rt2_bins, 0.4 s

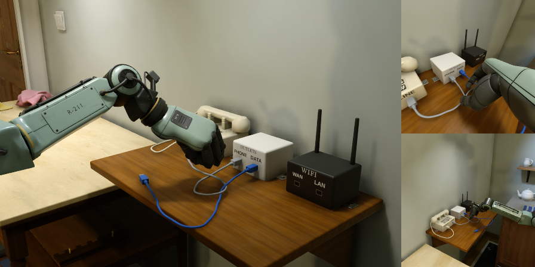R 632 -75 58, 47 11 -88, 31 -95 4, 14, tips 19 33 149, 21 79 150, 8 52 89, -14 48 80. Camera -55 -674 424, 71 63 -32, 66 -75 -1

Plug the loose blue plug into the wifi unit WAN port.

0 100 158 124 132 129 188 224 128 128 128 128 128 128 128 128 128 128 128 128
